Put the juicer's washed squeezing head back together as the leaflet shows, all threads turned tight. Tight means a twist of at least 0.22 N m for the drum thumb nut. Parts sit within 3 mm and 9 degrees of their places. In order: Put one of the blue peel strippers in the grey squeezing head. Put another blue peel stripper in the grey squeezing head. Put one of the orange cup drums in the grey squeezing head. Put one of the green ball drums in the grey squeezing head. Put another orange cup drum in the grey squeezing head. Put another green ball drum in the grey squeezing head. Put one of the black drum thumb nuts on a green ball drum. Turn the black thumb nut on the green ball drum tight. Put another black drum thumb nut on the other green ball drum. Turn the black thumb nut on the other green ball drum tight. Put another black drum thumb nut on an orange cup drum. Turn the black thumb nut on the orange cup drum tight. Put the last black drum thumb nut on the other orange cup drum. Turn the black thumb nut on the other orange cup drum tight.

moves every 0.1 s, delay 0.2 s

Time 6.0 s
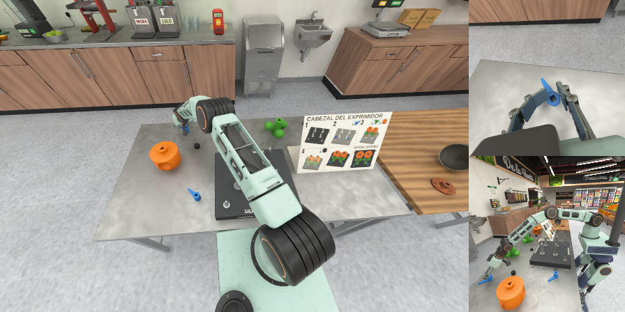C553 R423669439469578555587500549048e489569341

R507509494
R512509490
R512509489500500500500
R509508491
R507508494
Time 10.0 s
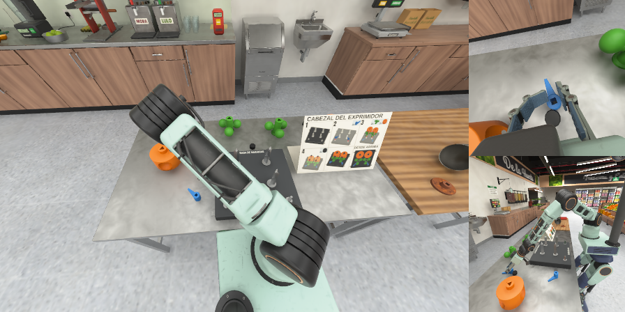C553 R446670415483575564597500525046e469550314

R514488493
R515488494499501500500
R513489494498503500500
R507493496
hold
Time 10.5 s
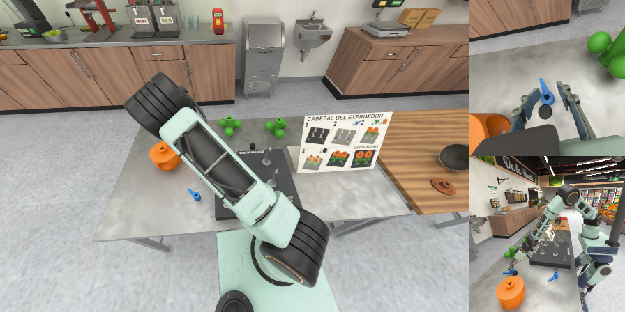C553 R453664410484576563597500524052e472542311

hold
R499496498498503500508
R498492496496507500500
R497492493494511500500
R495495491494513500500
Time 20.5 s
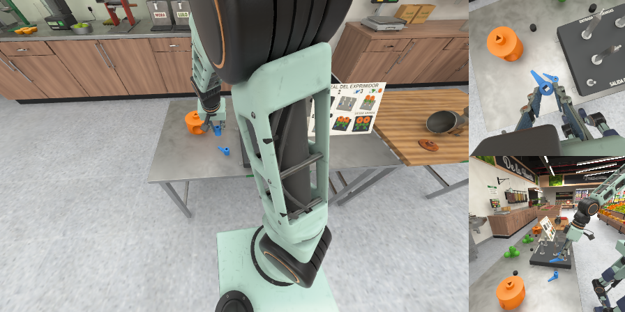C553 R490623381501594535600498502030e511505289

R552504485497497499500
R552505487498497499500
R552505488498497500500
R553505491499497500500
R554506494500497500500
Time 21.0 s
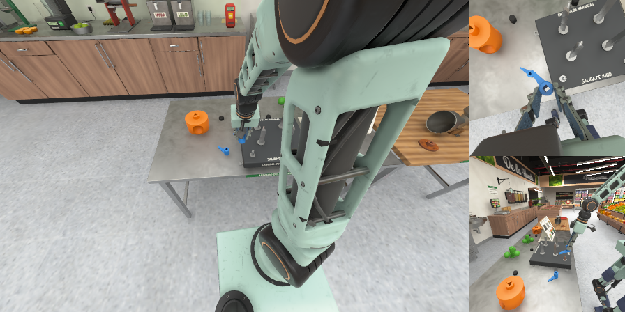C553 R518625372498595531600499508030e525501285

R554507496501497500500
R555507497502497500500
R554507500503497500500
R554508502503497500500
R554508505504497500500
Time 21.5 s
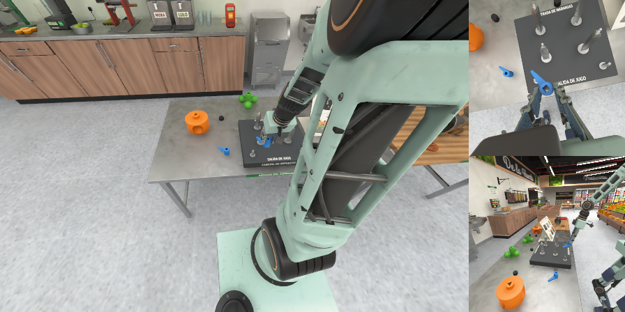C553 R547629370495594533599501513030e534501287

R554509507505497500500
R554510509505498500500e522509522
R553510511505498500500e525512523
R551511514506498500500e529514523
R550512515506498500500
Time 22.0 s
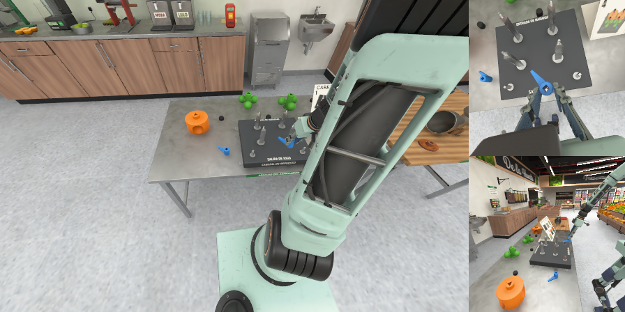C553 R576634374492591540598501517030e546506298

R545515516506498500500
R536517515505499500500
R522518510
R508518504
R501511501501499499500
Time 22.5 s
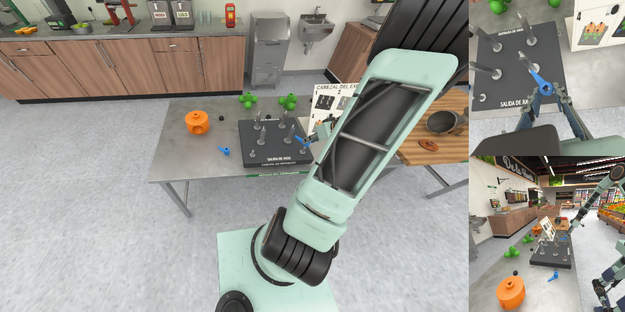C553 R597642382490587548598501520030e561516309

hold
R499500499500500500500
R499500500
hold
hold
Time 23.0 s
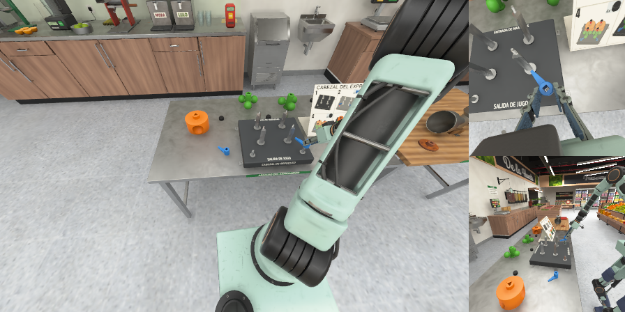C553 R598645382490587548598500520030e564517310

hold
hold
hold
R500499500
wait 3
R500504501
R500508501
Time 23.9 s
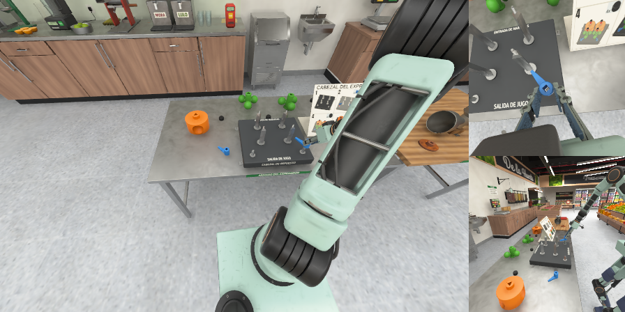C553 R598645382490587548598500520030e563517310

R500510501
R500509500
R500509500
R500511500500501500500
R500514500
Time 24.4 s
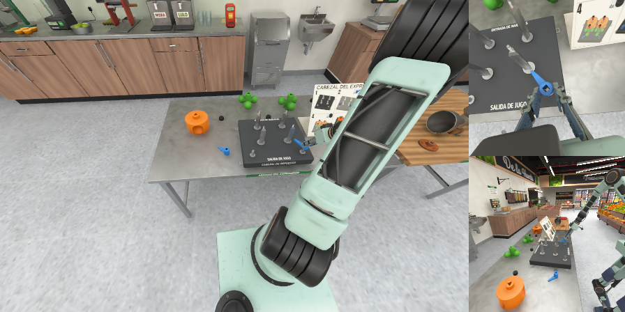C553 R598650382490587548598500520030e566519312

R500516500
R500515500
R500511500
R500506500
hold
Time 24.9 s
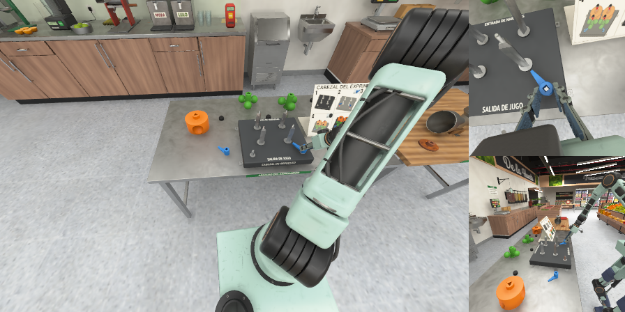C553 R598657382491587548598500520030e570523314

hold
R500501500500500500524
hold
hold
hold
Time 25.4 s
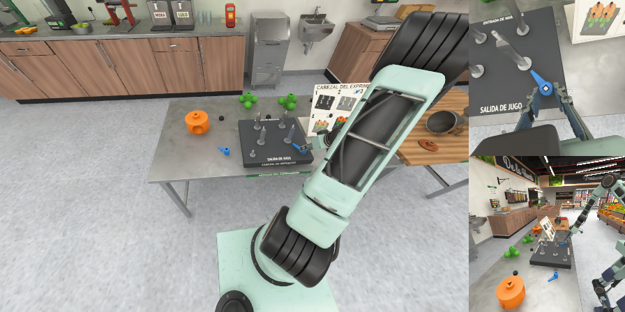C553 R598658382491587548598500520043e570523314

hold
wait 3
R500486500500499500500
R497474499
R483470494499496499500
R469475490498493499500
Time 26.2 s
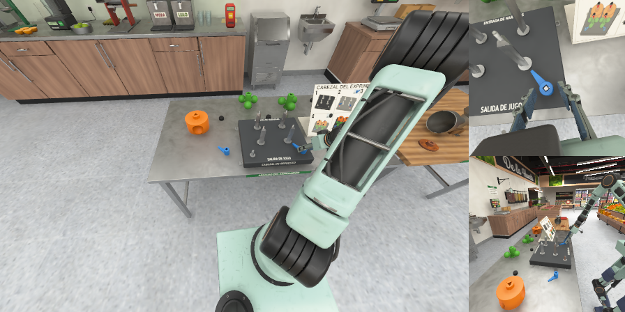C553 R598654382490587548598500520054e567520312

R456480489498491499500
R450486489497489499500
R447490491497487499500
R446493493498486499500
R444496496498485499500
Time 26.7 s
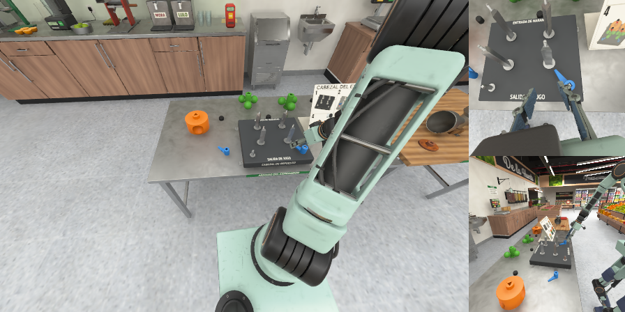C553 R578642377485589543594498535054e554510304

R445497498498485500500e479495499
R445499501498485500500e481497502
R445500503498485500500e485500504
R445502506499485501500e487502507
R445504508500485501500
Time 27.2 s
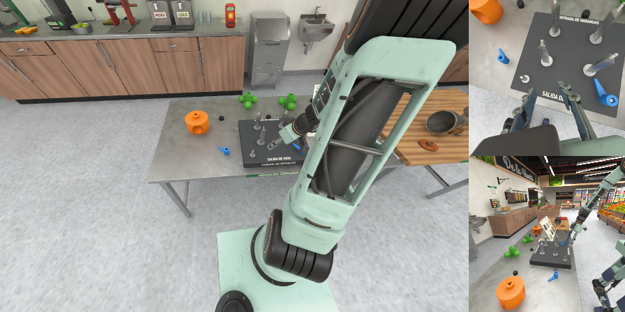C553 R548641376476591535581498559054e544508302

R446506510500485501500
R448508512500486501500
R449512515500486502500
R452516517500487502500
R458523517501489502500
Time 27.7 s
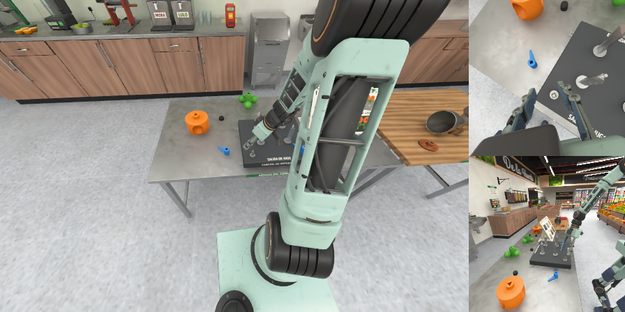C553 R519644381467591526561499579054e537512311

R464529516501491502500
R478529511501493502500
R491523506501496501500
R498513502501498501500
hold
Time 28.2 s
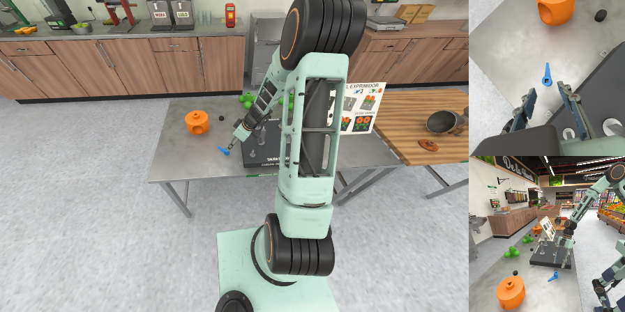C553 R500657389460590520546501589054e536523326

R500500500501500500500
hold
R501500500
hold
hold
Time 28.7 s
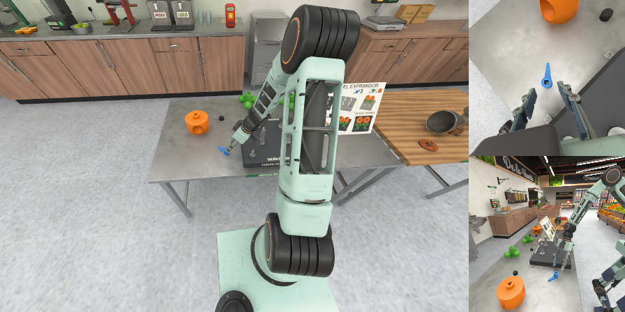C553 R500659389460589520545500589054e537524327

hold
R497508501
R494516503
R492519505
R492518505
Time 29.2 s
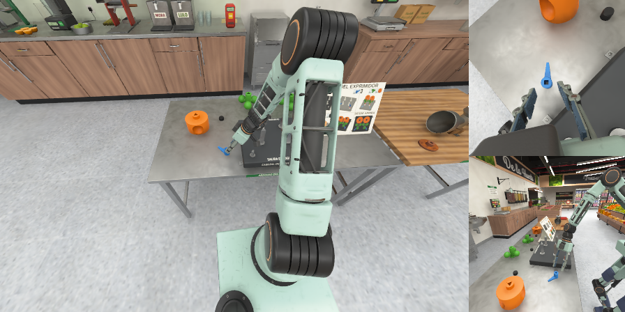C553 R499663390460589520545500589054e537527330

R493517504
R494515504e498512510
R496508502
R498503500
hold
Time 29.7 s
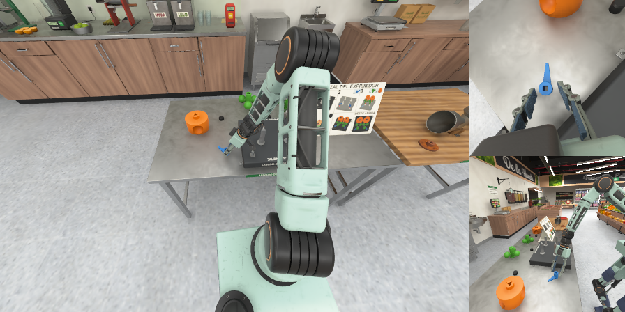C553 R495671392460589520545500589054e537533335

hold
R500500500500500500460
R500500500500500500460
R500500500500500500460
R500500500500500500460
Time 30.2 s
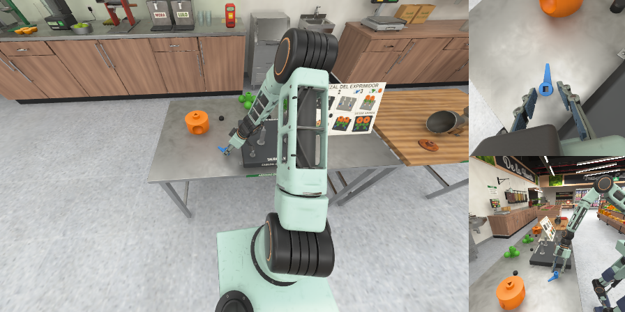C553 R495671392460589520545500589042e537533335

R500500500500500500469
hold
hold
hold
hold
